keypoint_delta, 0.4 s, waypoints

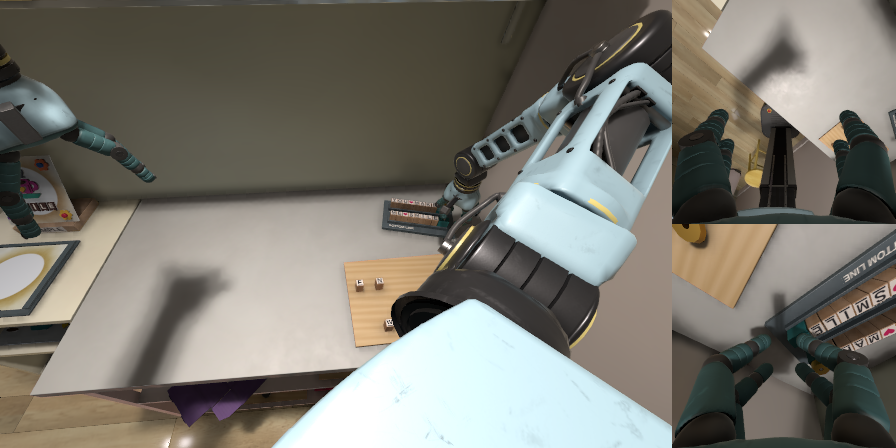R 344 567 522, 16 98 14, -69 0 72, 25, tips 18 -21 132, 19 21 131, -19 21 131, -19 -20 131. L -320 231 254, 0 100 0, 68 0 74, 112, tips 19 66 131, 19 -66 131, -19 -66 131, -19 66 131. Base. Camera 1456, 0 76 65, 100 0 0

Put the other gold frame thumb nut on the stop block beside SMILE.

R506500465481502524465501483t500500500i500501500m500500500r500500500 L500500500500500500500500500 B500500500
